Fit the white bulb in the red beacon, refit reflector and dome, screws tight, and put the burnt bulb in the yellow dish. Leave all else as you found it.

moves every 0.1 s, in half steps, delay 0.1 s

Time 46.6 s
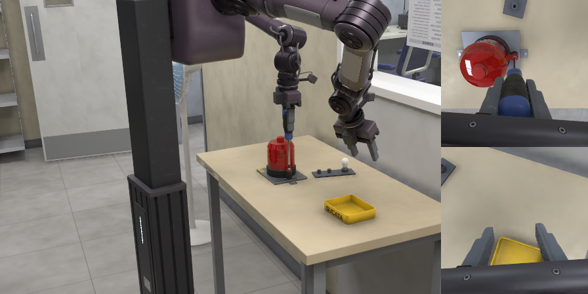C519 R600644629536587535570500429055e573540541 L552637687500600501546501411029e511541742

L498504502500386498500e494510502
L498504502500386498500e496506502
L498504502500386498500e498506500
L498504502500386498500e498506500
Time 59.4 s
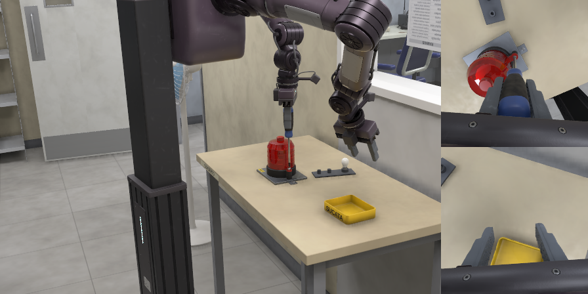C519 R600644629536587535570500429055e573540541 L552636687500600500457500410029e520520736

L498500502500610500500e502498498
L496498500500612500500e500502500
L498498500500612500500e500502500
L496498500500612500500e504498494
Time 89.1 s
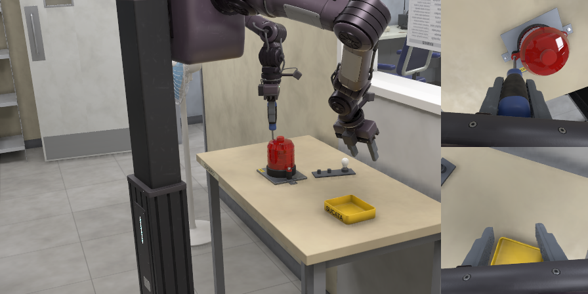C519 R600644629536587535570500429055e572540541 L541637716499600501494500400029e491532756

L498504502498386498500
L498504502498386498500
L498504500500386498500
L498504500500386500500e494520498
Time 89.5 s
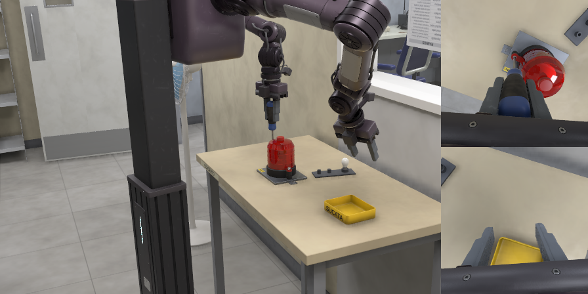C519 R600644629536587535570500429055e572540541 L541637716500600500572500430029e488536757

L498504500500386500500
L498504500500386498500
L498504500500384498500
L498504502500386498500e494516498
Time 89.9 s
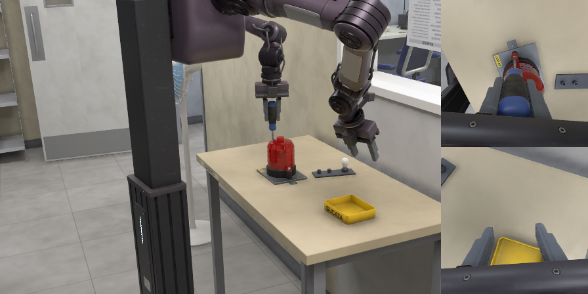C519 R600644629536587535570500429055e572540541 L541637716500600500598500519029e486542756

L498504502500386498500
L498504502500386498500
L498504502500386500500
L498504502500386500500e502504498
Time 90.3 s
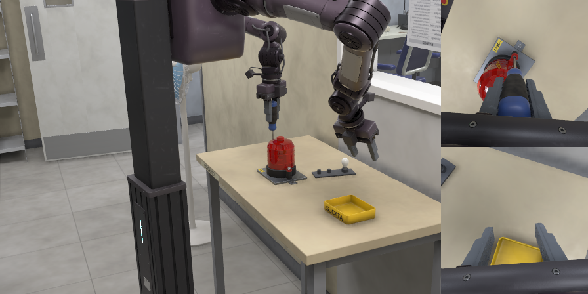C519 R600644629536587535570500429055e572540541 L541637716500600500559500581029e484544756

L498504502500386498500e504494500
L498502502500394498500
L498494502500434500500e500500500
L498488502500484500500e508482503
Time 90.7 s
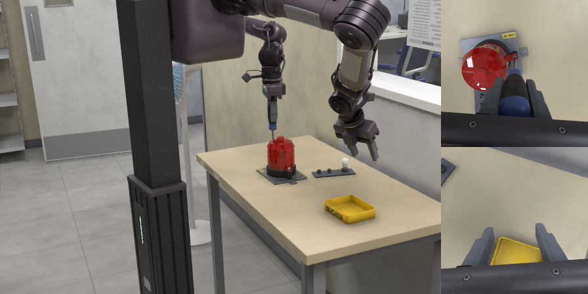C519 R600644629536587535570500429055e572540541 L541637716500600500482500598029e484544756

L496488500500542500500e512472505
L496494498500588500500e512476503
L496496500500608500500
L496498500500610500500
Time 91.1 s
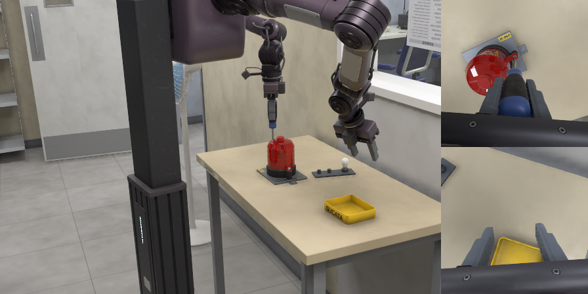C519 R600644629536587535570500429055e572540540 L541636716499600500536500593029e486539757

L498500500500610498500
L498498500500612498500e512478501
L498498502500612500500
L498498500500612500500
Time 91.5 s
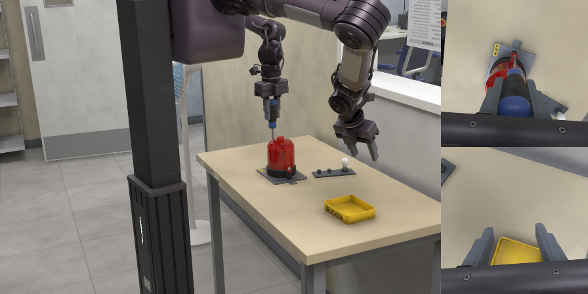C519 R600644630536587535570500429055e572540540 L541636716500600500594500534029e488535757

L498498500500612500500
L496498500500612500500
L496498500500610500500
L498500500500610500500
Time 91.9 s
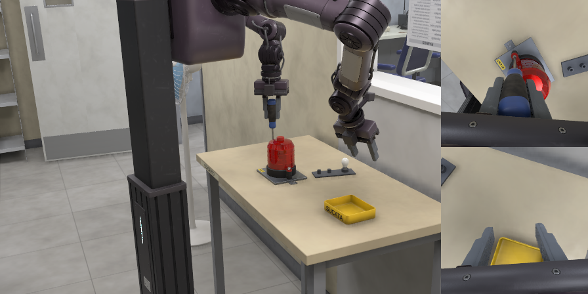C519 R600644630536587535570500429055e572540540 L541636716500600500592500461029e489533757

L498498502500612500500
L498498502500612498500
L498498500500612498500e514478495
L498498500500612500500
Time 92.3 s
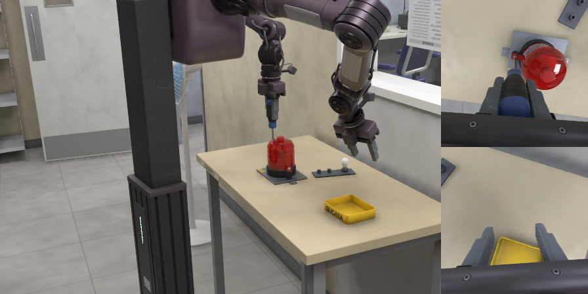C519 R600644630536587535570500429055e572540540 L541636716500600500520500402029e491528756

L498498500500612500500
L498500500500612500500
L498498500500610500500
L498498500500610500500e508488497
